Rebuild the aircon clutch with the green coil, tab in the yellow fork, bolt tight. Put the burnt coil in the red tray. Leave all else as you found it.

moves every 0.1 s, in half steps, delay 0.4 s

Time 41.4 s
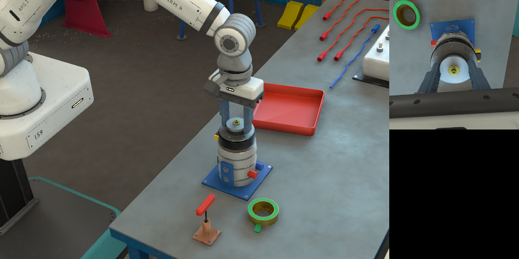C538 R513704516500600500416500554046e434608549

R443466477
R428484471
R419510465
R418534467501500502500
R423560470
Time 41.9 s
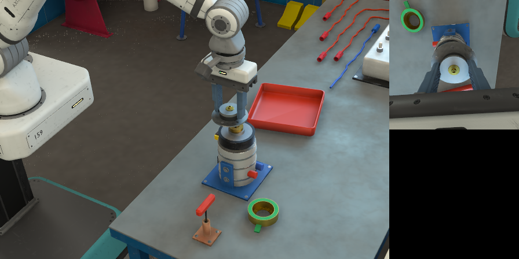C538 R508692514500600499416501554046e429603550

R430576473
R436586475
R443592477
R451594482
R461594484
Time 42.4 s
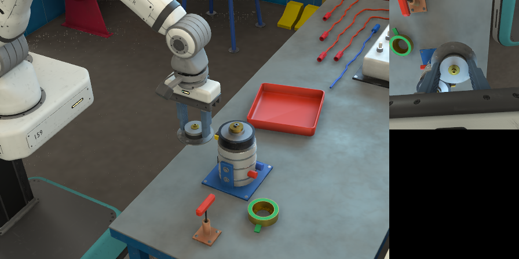C538 R488700506500600500416500554046e418596547

R470586490
R480576493
R489558496
R496544498
R497530500
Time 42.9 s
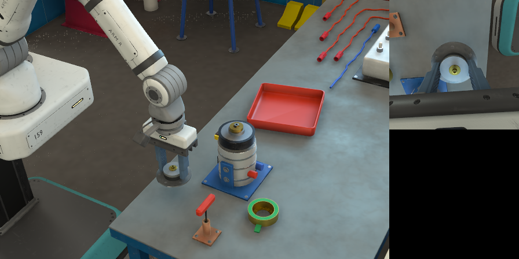C538 R475725500500600500416500554046e420601540

R498520501
R500510500
R500506500500500500519
R500502500
hold
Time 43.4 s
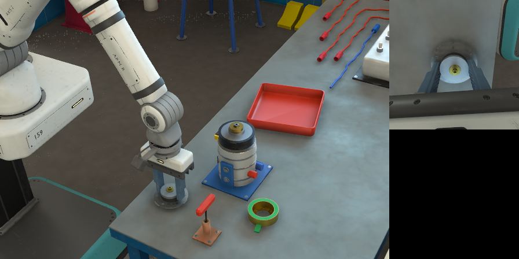C538 R473738499500600500416500554046e426607534

hold
hold
R500500500
hold
hold
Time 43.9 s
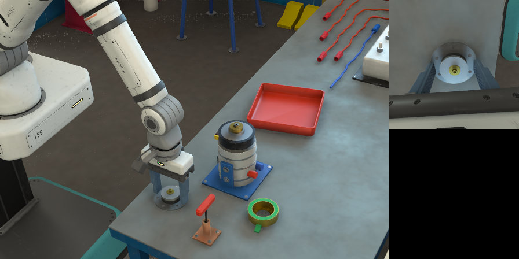C538 R473740499500600500416500554065e427608534

R500474500500500500491
R501446502500496500500
R508412504500480500500
R519392508500460500500
R535384514502444499500
R547386520502436499500
R560392523500428500500
R570400527500424500500
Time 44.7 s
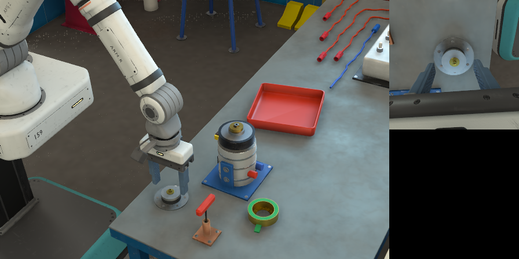C538 R474730500500600500413500549065e423603537

R582416533501424502500
R596438538501426502500
R604478542500432500500
R601514542500438500500
R576546531502452499500
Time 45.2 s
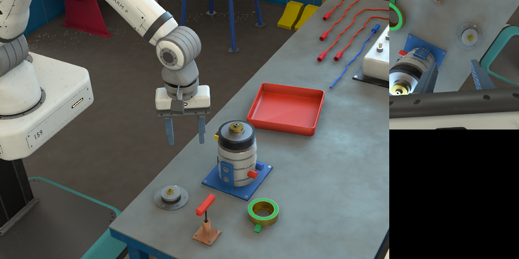C538 R487701505500600500400500493056e418596546

R544562519502468499500
R518556507500484497500
R504540502499494498460
R500520500500500500460
R499508498500502500460
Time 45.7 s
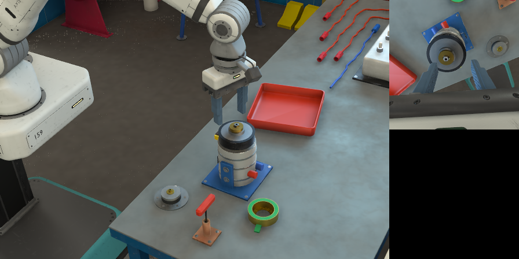C538 R511697515499600500421499439056e431605549

R500502500500502500460
R498500501500500500460
R498498501500500500490
R498498501500500500490
R498498501500500500490
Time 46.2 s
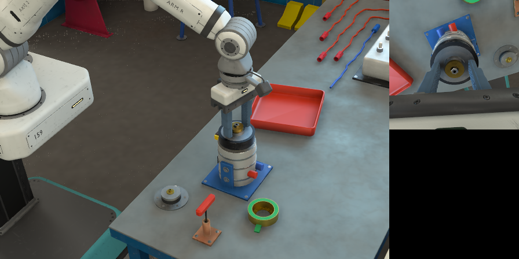C538 R513707516500600500425500434042e435609548

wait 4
R498496501500528500500
R498494501500558500500
R500492500500588500500
R500490500499606498500
R500488500499616498500
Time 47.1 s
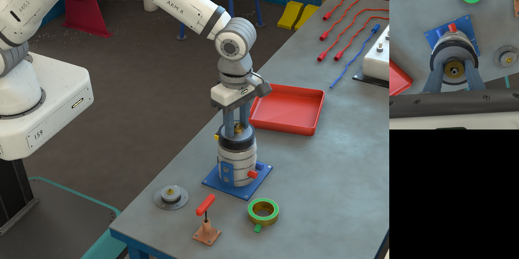C538 R513707516500600500424500435036e435609548

R501486502499618498500
R500484500500618500500
R501482502499618498500
R501480502499618498500
R501480502499618498500
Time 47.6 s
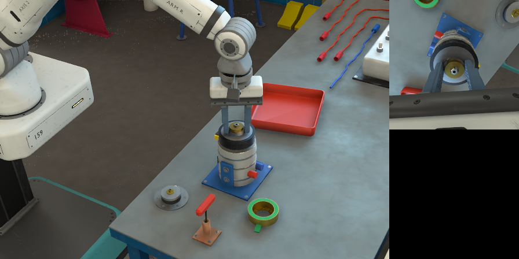C538 R513706516500600500401500514036e435609548

R500480500499618498500
R500478500498618497500
R502478499498618497500
R502478499499618498500
R502478499499618498500
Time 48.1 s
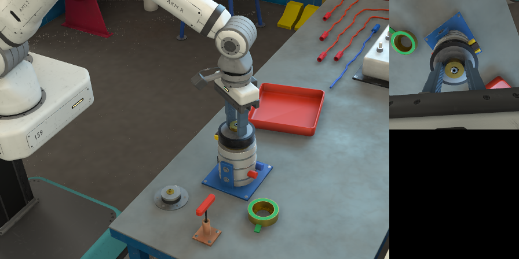C538 R513705516499600500462499592036e435608548

R502478499499618498500
R502478499498618497500
R502478499498618497500
R502478499496618498500
R502478499499618498500
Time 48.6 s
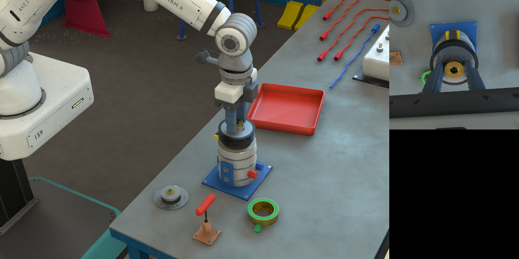C538 R513704516499600500560500580036e434608548

R500478497499618498500
R499478498498618497500
R499478498496618498500
R499478498497618500500
R499478498499618498500
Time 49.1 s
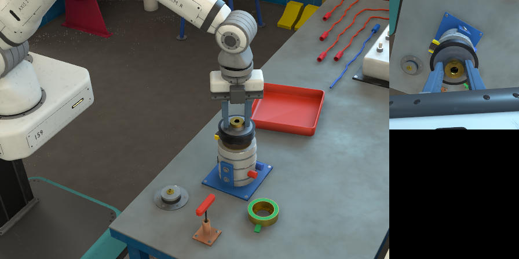C538 R513703516499600500599501488036e434607549

R499478498499612498500
R500472500499586498500
R500466500499556498500
R500460500499528498500
R497464502
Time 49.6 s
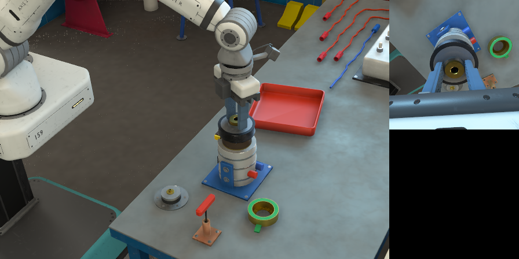C538 R513701516500600500541500409036e433607549

R498480501
hold
hold
hold
hold
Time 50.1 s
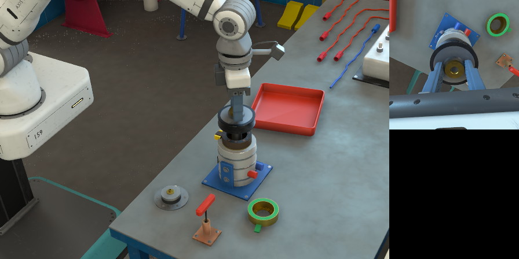C538 R513695516501600500506500400036e432605549

hold
R497494502
hold
hold
hold
R500482500
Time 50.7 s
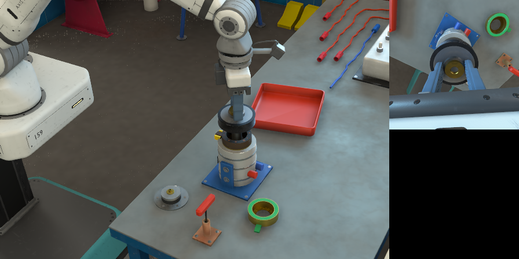C538 R513694516500600500506500400036e432605549

R502470503500498500500
R514460509500494500500
R528464517498492501500
R546480525500488500500
R559498536500486500500
R572520543500480500500
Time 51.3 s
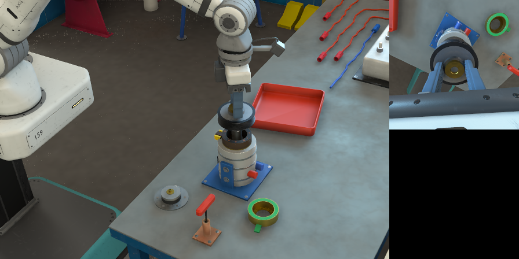C538 R513692516500600500507500400036e431604550

R578538547499478498500
R574554545500474500500
R566564538500474500500
R553578530500474500500
R541588524502474499500
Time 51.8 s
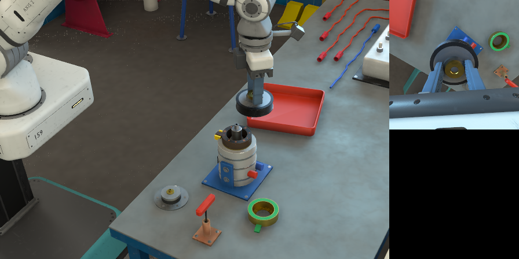C538 R526690524500600500519500402036e440612552

R528592517500474497500
R518594511499478498500
R508584507500482500500
R502570503500486500500
R500550500500490500500
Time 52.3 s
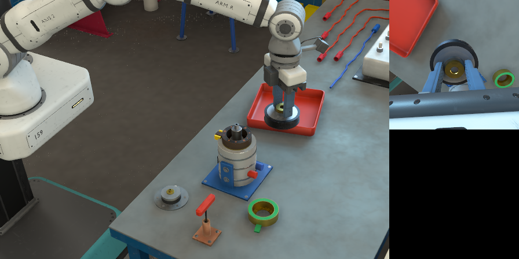C538 R542709533499600500541500409036e454630555

R500536500500494500500
R500524500
R497516500
R497506500
R498506501500500500519
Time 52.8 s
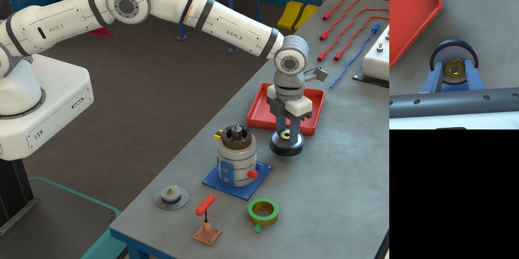C538 R545730535500600500554500416036e459641555

R500502500
hold
hold
R497502500
hold
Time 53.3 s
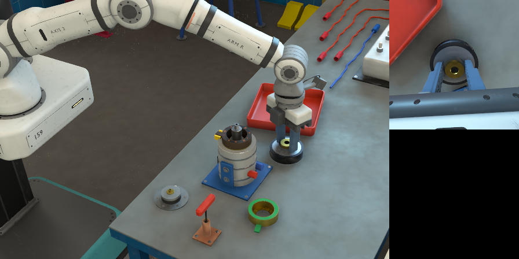C538 R545735535500600500555500417036e460643555

hold
hold
R498474501500500500531
R496448498500502500500
R480418490500510500500
R460404477500516500500
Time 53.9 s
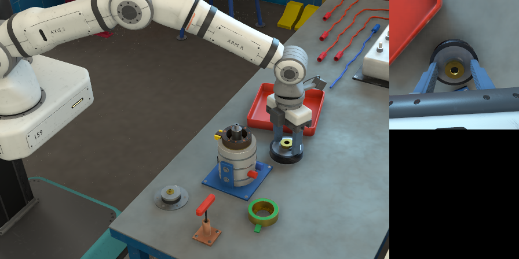C538 R544736535500600500555500417055e460643554

R446394468500522500500
R439394465500526500500
R433400460500530500500
R426406458500530500500
R422424456500528500500
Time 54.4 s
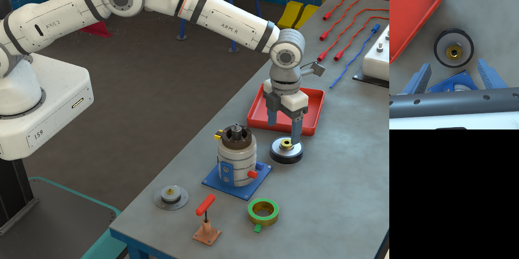C538 R541721532500600500550500413084e455633554

R426448458501524502500
R439496465500520503500
R456540475498518501500
R476572488500514500500
R488580494500512500500
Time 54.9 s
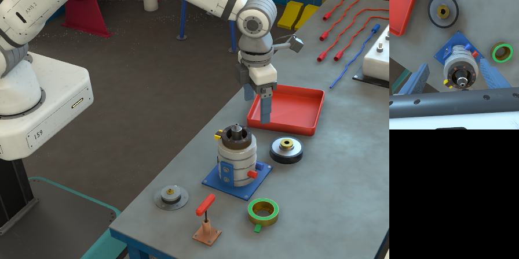C538 R523697522501600500527500404086e439611551

R496566498
R500542500500502500460
R500520500500500500460
R500508500500500500460
R500500500500500500460
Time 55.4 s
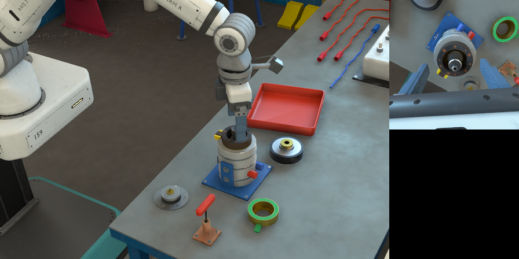C538 R513707516500600500512500401086e435608548

R500498500500500500460
R500498500500500500490
R500498500500500500490
R500498500500500500490
hold
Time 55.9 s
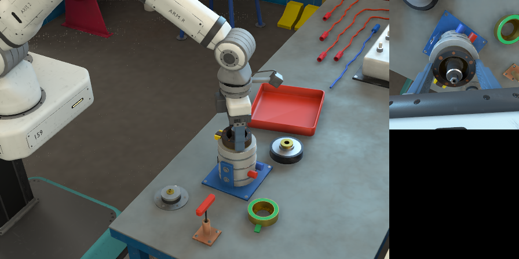C538 R513713516500600500511500401068e437611548

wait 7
R500476500
R500454500
R500436500
R501432504500498500500
R508434514500490500500
R520440533500480500500
R537466562500464500500
R554492589500448500500
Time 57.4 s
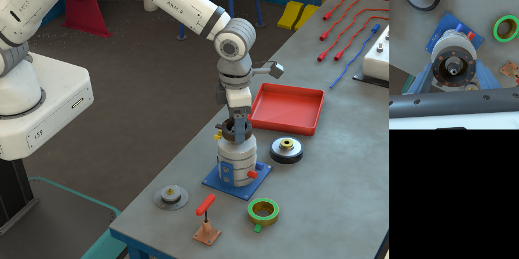C538 R513705516500600500511500401068e435608548

R562514606500436500500
R563528608500430500500
R562536606500426500500
R561544605500422500500
R558552601503420500500
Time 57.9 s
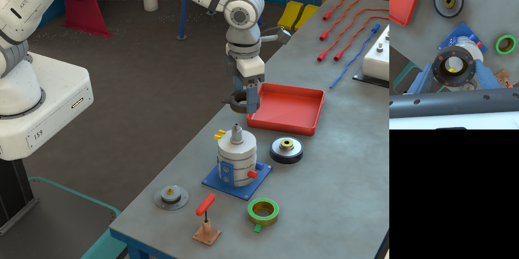C538 R520695528500600500535500406068e436607555

R557558597503422500500
R555564594500426500500
R553570590500432500500
R546580578502440499500
R538588561502450499500
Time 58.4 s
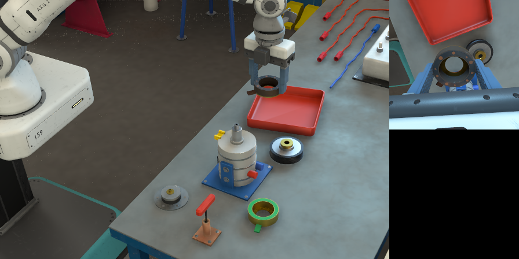C538 R536705556500600500586500449068e448618566

R522586536502468499500
R508576514500486500500
R500554500
R499534498
R499516498
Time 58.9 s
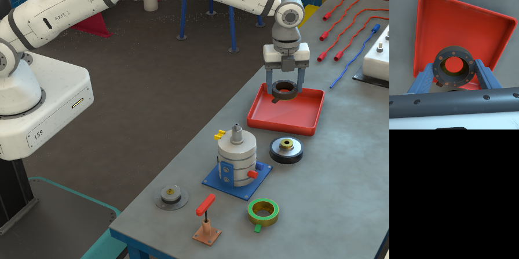C538 R549725577500600500600500505068e460638576

R499508498500500500519
hold
R498500501
hold
hold
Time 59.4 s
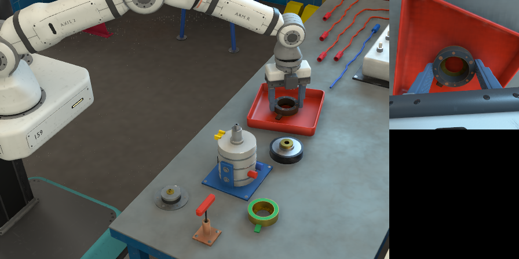C538 R550738579500600500599500511068e463646577

hold
hold
hold
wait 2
R499502498
hold
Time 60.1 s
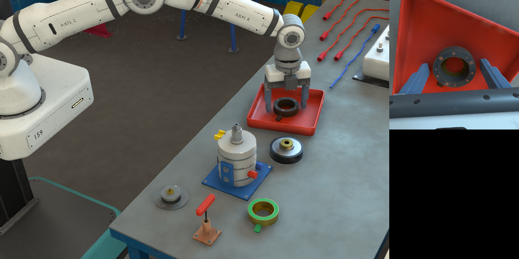C538 R550739579500600500599500511087e463646577

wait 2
R500472500
R500442500500496500500
R498408491500478497500
R493392478500456500500
R487388452500438500500
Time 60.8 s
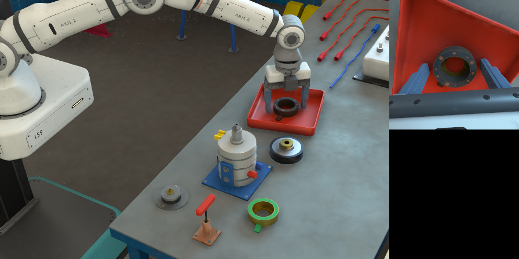C538 R549739579499600500599501511087e463646577

R481398432500426500500
R476414411501416502500
R473428398501410502500
R471444387501404502500
R468452384500400500500
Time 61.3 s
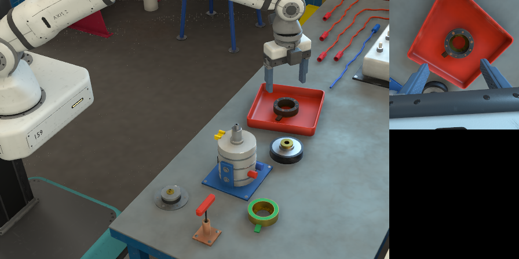C538 R548715572501600500590500544087e458634575

R468466384498396501500
R468476384498396501500
R469488381500396500500
R467496382500396500500
R467510382500396500500
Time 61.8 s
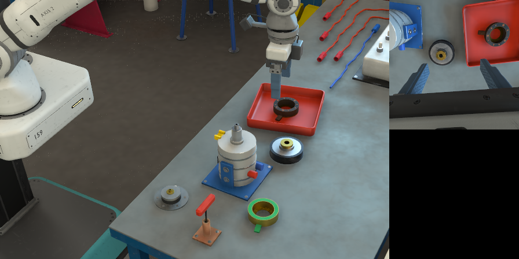C538 R540698544501600500528499596087e451623562

R470522383498398501500
R470536383498398501500
R471548387500400500500
R472568399500406500500
R474586412500412500500
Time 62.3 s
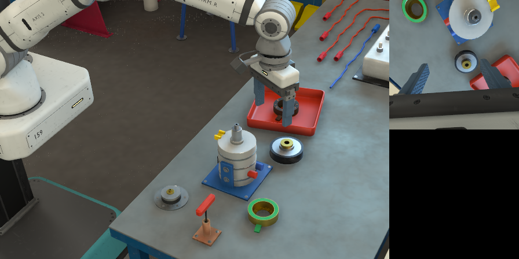C538 R532698514501600500440500580087e447622548

R482602436500420500500
R488608457500430500500
R494592479500448500500
R497566492499468498500
R499532498499486498500
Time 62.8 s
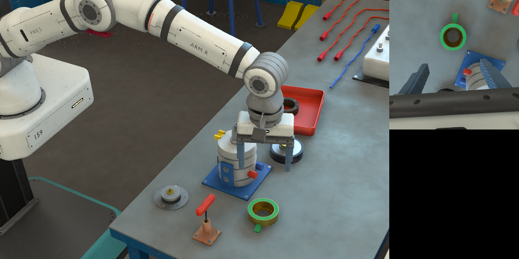C538 R525714488500600500400500509087e447632533

R500510500
hold
hold
R500516497
R501532494
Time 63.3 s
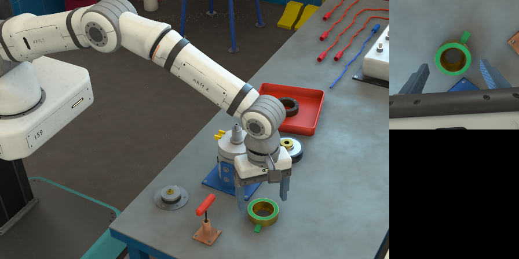C538 R524732483500600500403500476087e449642528

R501540494
R500530497500498500500
R500514500
hold
hold
R500500500500500500460
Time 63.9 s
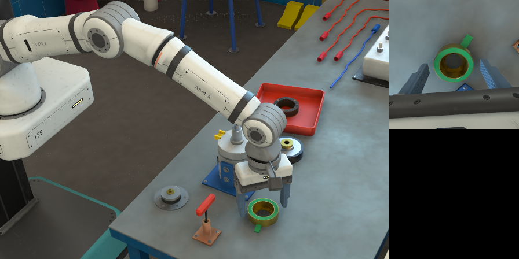C538 R525737482500600500403500476087e450646527

R500502500500500500460
R500502500500500500460
R500500500500502500460
R500498500500502500460
R500498500500500500490
R500498500500500500490
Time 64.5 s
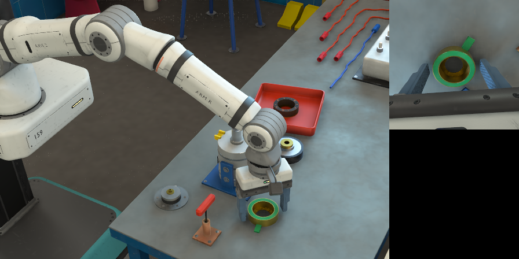C538 R525740482500600500403500475081e450647527

R500498500500500500490
hold
hold
hold
hold
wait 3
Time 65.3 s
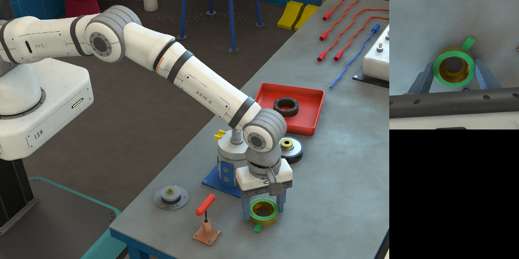C538 R525740482500600500403500476067e450647527

hold
R500472500500508500500
R500442503500522500500
R499404506497546500500
R495382514498570501500
R491374522500588500500
R487380532500598500500
R481394552500602500500
R476406568500602500500
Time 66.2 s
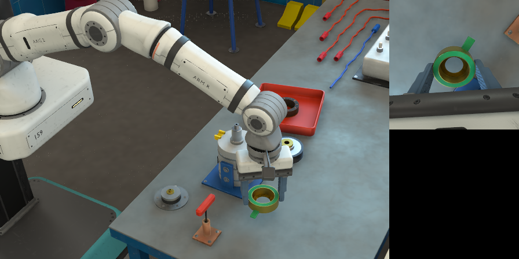C538 R525727483500600500400500498067e449642528

R471420584500602500500
R466434595500598500500
R466462598500586500500
R466490588500572500500
R477520560501550502500
